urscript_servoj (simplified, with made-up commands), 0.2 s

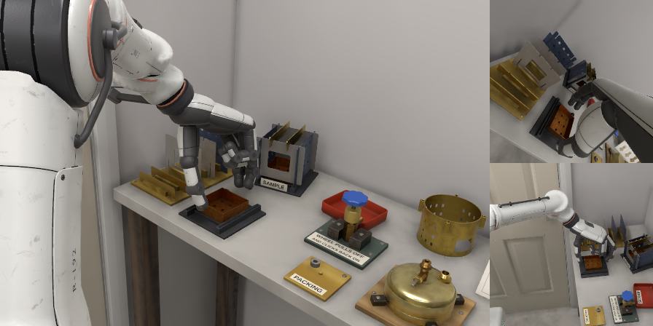R joints -43 15 98 -62 64 41, 579 301 50, 1 -30 -95, 100 3 0, 89, tips 21 11 177, 33 121 178, 9 121 178, -14 57 94, -30 56 85. Torso joints 270. Base. Camera -27 -287 523, 67 59 -45, 68 -73 5
servoj([-0.7446, 0.2561, 1.7190, -1.0879, 1.1253, 0.7070])
rq_move(89)
set_thumb([0.021, 0.011, 0.177])
set_index([0.033, 0.121, 0.178])
set_middle([0.009, 0.121, 0.178])
set_ring([-0.014, 0.057, 0.094])
set_little([-0.030, 0.056, 0.085])
set_torso([0.270])
set_base([0.000, 0.000, 0.0000])

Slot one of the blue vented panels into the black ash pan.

servoj([-0.7451, 0.2516, 1.7022, -1.0842, 1.1447, 0.6833])
rq_move(103)
set_thumb([0.021, 0.017, 0.177])
set_index([0.034, 0.115, 0.178])
set_middle([0.009, 0.115, 0.178])
set_ring([-0.014, 0.057, 0.093])
